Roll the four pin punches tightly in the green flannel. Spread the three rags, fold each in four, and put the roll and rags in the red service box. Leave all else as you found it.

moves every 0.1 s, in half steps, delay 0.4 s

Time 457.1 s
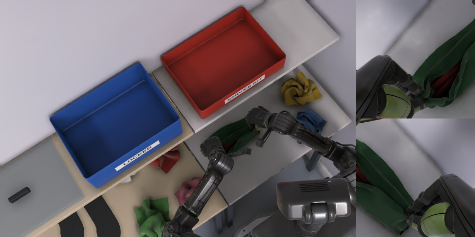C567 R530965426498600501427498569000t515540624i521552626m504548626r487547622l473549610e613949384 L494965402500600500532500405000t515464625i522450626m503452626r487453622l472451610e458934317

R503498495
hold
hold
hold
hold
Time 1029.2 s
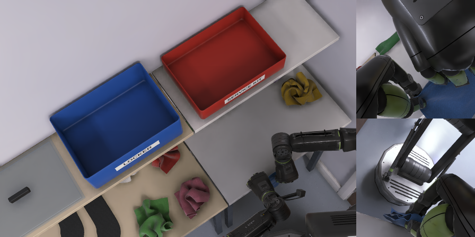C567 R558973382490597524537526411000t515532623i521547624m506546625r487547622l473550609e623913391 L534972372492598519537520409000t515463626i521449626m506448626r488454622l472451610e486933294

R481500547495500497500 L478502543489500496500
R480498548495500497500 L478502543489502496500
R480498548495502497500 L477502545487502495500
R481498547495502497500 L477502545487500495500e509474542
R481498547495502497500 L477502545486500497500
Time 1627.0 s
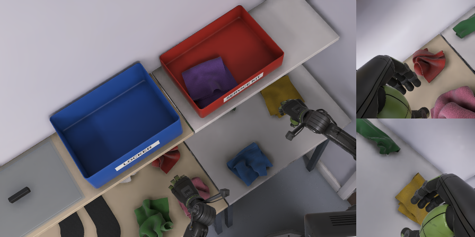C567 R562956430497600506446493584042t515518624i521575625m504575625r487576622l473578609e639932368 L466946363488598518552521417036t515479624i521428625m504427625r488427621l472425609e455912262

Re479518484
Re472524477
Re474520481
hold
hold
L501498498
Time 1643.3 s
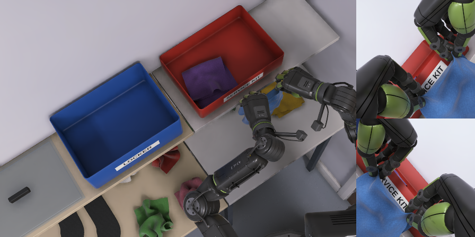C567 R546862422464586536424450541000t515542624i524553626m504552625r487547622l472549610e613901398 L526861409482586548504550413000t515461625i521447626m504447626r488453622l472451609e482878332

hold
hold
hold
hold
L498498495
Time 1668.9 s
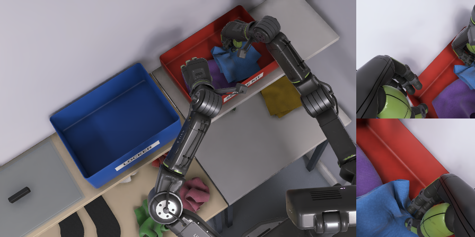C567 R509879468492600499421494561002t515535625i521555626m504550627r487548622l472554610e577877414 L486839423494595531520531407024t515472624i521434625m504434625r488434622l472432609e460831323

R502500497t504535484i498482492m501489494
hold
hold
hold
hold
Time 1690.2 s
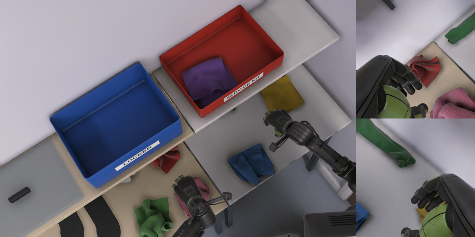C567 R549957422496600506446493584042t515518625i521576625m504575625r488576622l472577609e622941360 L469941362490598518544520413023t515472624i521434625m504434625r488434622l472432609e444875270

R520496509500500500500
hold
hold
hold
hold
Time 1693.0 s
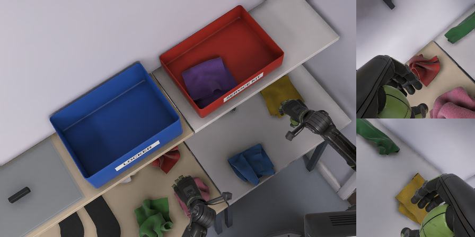C567 R562956430496600506447493584042t515518625i521576625m504575625r488576622l472577609e632937363 L469941362491598518544520413023t515472624i521434625m504434625r488434622l472432609e452906262

L536512509497522501500
L544516511496530500500m500492500r500492500l500492500
L548518513496532500500r500497500
L549518514497532498500
L549518514497532498500
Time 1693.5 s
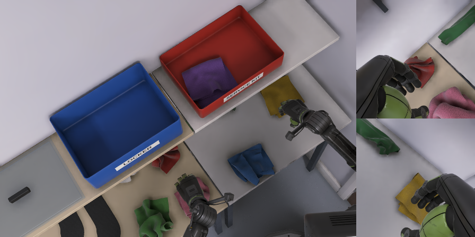C567 R562956430496600506447493584042t515518625i521576625m504575625r488576622l472577609e632937363 L472942362492598518540519410031t515476624i521430625m504430625r488430622l472427609e453908262

L550518512497532498500
L550518512496532500500
L548518513496532500500
L549518514497532498500
L549518514497532498500
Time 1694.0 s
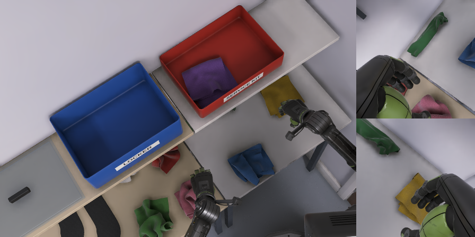C567 R562956430496600506447493584042t515518625i521576625m504575625r488576622l472577609e632937363 L485947366497599515512515402047t515484624i521422625m504422625r487422622l472419609e454909267

L549518511496532500500
L549518511497532501500
L549520511496532503500
L547520510496532503500e508494543
L548518509496532503500
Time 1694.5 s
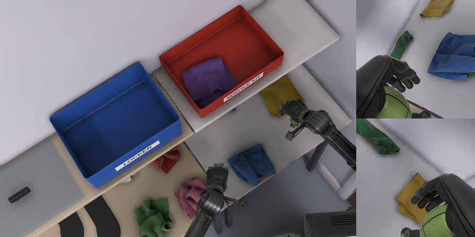C567 R562956430496600506447493584042t515518625i521576625m504575625r488576622l472577609e632937363 L499953370502599511482511402047t515484624i521422625m504422625r487422622l472419609e455911275

L548518509496532503500
L548520509495532502500
L547520510495532502500
L545520509496530503500
L543520508496530503500
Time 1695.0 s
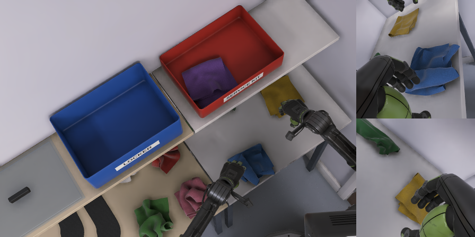C567 R562956430496600506447493584042t515518625i521576625m504575625r488576622l472577609e632937363 L513960374502600506450506414047t515484624i521422625m504422625r487422622l472419609e458910285

L537522507496526503500
L529524505499520502500
L518526501500512500500
L510526499500508500500
L504522500
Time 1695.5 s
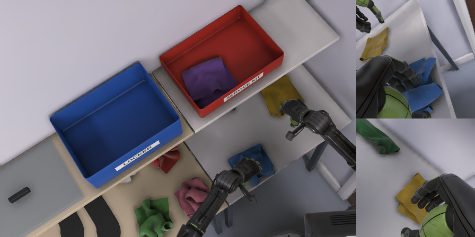C567 R562956430496600506447493584042t515518625i521576625m504575625r488576622l472577609e632937363 L525966377501600501427501432047t515484624i521422625m504422625r487422622l472419609e463911298

L503516499
hold
L499500497
hold
L499498497
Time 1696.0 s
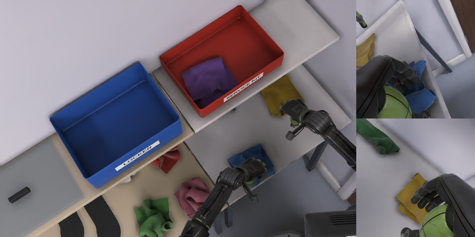C567 R562956430496600506447493584042t515518625i521576625m504575625r488576622l472577609e632937363 L529973378500600500421500439047t515484624i521422625m504422625r487422622l472419609e468913302

hold
hold
L499498497
L497498496
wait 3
L501500498
hold
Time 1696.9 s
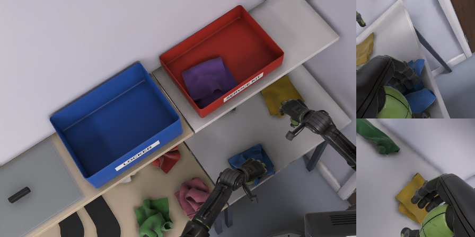C567 R562956430496600506447493584042t515518625i521576625m504575625r488576622l472577609e632937363 L529974378500600500421500439047t515484624i521422625m504422625r487422622l472419609e468914302

L499502497
L498504499
L498506499
L500508500500502500500
L500508500
L499506497
L499504497
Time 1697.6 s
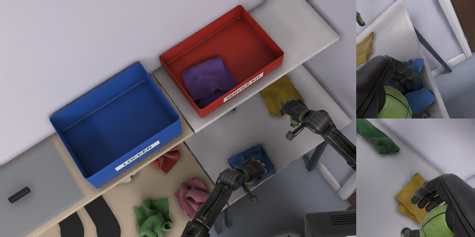C567 R562956430496600506447493584042t515518625i521576625m504575625r488576622l472577609e632937363 L529975378500600500421500439047t515484624i521422625m504422625r487422622l472419609e468914302

L498504499
hold
L499498497
hold
hold
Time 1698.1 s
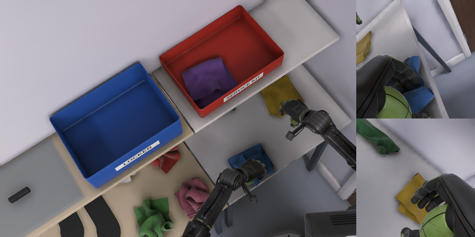C567 R562956430496600506447493584042t515518625i521576625m504575625r488576622l472577609e632937363 L529977378500600500420500440047t515484624i521422625m504422625r487422622l472419609e469915302

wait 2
Lm500499501
Lt500495500i500504500m500504500r500505500l500504500
Ll500505500
Lt500495500i500504500m500505500r500505500
Lt500496500i500504500m500505500r500505500l500505500
L500498496t500496500i500504500r500505500l500505500
Li500504500m500505500r500505500l500505500
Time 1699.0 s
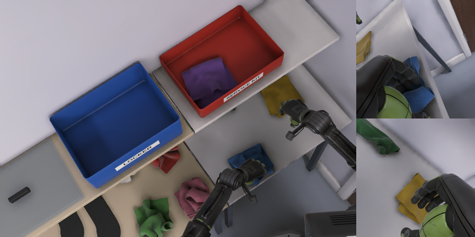C567 R562956430496600506447493584042t515518625i521576625m504575625r488576622l472577609e632937363 L529977378500600500420500440046t515484624i521423625m504423625r488422622l472420609e469915302

Lt500496500i500504500m500505500r500506500l500505500
Lt500496500i500504500r500506500l500505500
Lt500496500i500504500m500505500r500506500l500505500
Lt500496500i500504500m500504500r500506500l501506500
Lt500496500i500504500m500504500r500506500l501506500
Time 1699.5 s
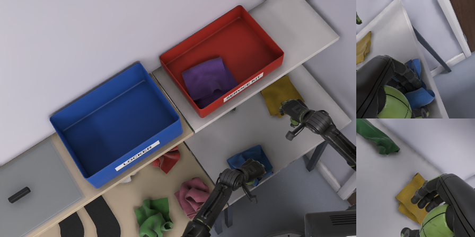C567 R562956430496600506447493584042t515518625i521576625m504575625r488576622l472577609e632937363 L529977378500600500420500440032t515477624i521430625m504429625r488431622l472428609e469915302

Lt500496500i500504500m500505500r500506500l500506500
Lt500496500i500504500r500506500l500505500
Lt500496500i500504500m500504500r500506500l500505500
Lt500495500i500504500m500505500r500506500l500506500
Lt500495500i500504500r500506499l500506500
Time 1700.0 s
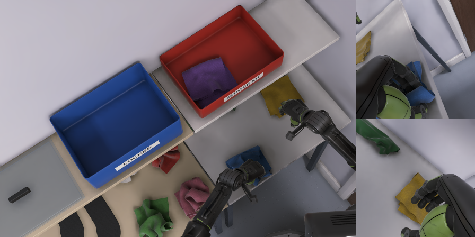C567 R562956430496600506447493584042t515518625i521576625m504575625r488576622l472577609e632937363 L529977378500600500420500440019t515471624i521437625m504437625r487441622l473438609e469915302

Lt499495500i500504500m500505500r500506499l500506500
Lt499495500i500504500m500505500l500506500
Lt500495500i500504500m500505500
Lt500494500i500505500m500505500
Lt500493500i500505500m500505500
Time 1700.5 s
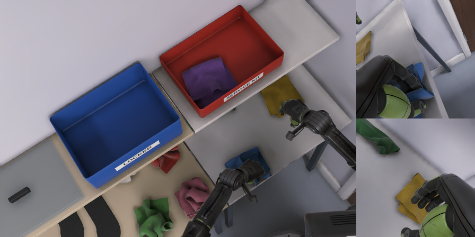C567 R562956430496600506447493584042t515518625i521576625m504575625r488576622l472577609e632937363 L529977378500600500420500440007t516465625i521443625m504443625r487450622l472446609e469915302

Li500507499m500506499
Lt500496498i500508498m500506499
Lt501484495i499509497m500505497
Lt502472490i498514495m501508496
Lt504462483i497518491m501510494
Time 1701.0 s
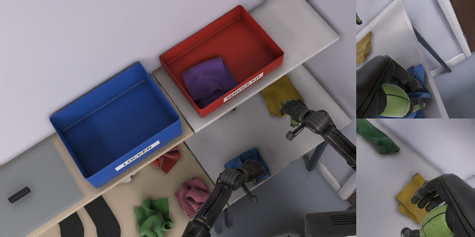C567 R562956430496600506447493584042t515518625i521576625m504575625r488576622l472577609e632937363 L529977378500600500420500440001t515463626i521445627m504448627r487453621l472451610e469915302

Lt504463483i498519491
hold
hold
Lm502510495
hold
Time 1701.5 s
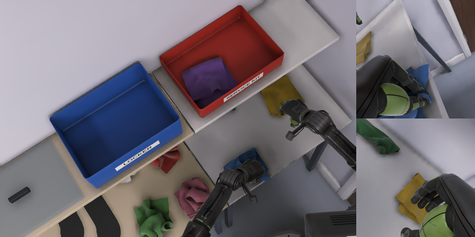C567 R562956430496600506447493584042t515518625i521576625m504575625r488576622l472577609e632937363 L529977378500600500420500440000t516460626i523447626m504449626r487453621l472451609e469915302

hold
hold
L499500497
hold
Lt504467484
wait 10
L497492498
L494482499
L491468500
L490460501
L486458504
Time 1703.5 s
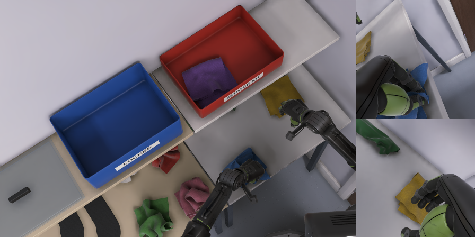C567 R562956430496600506447493584042t515518625i521576625m504575625r488576622l472577609e632937363 L529977378500600500420500440000t515459625i521446626m504449626r487453621l472451609e469915302

L484460505500498500500
L482462508
L482464513
L480466516
L478468515500498500500
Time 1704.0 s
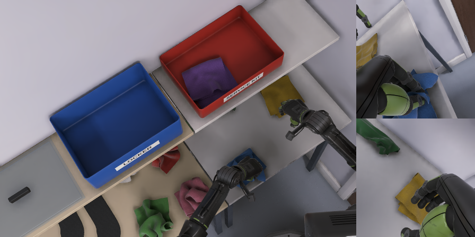C567 R562956430496600506447493584042t515518625i521576625m504575625r488576622l472577609e632937363 L526970378500600500420500440000t515459625i521446626m504449626r487453621l472451609e467912302

L478468515
L478468515
L482474513
L488480509
L494490503
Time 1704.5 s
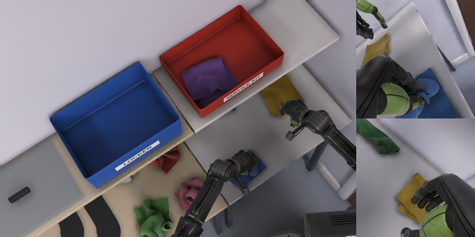C567 R562956430496600506447493584042t515518625i521576625m504575625r488576622l472577609e632937363 L520960383500600500421500438000t515459625i521446626m504449626r487453621l472451609e464907303

L498496499
hold
hold
hold
L494496503500498500500
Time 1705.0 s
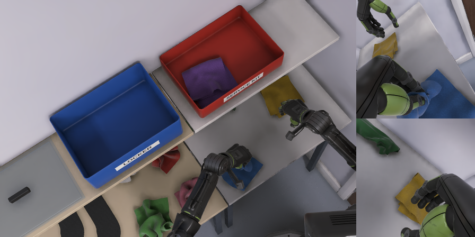C567 R562956430496600506447493584042t515518625i521576625m504575625r488576622l472577609e632937363 L516954386500600500421500438000t515459625i521446626m504449626r487453621l472451609e464904305

L485494510500496500500
L479490518500494500500
L472488521500494500500
L468488524501494498500
L470488525501492498500
L470490525500492500500
L471492523502494501500
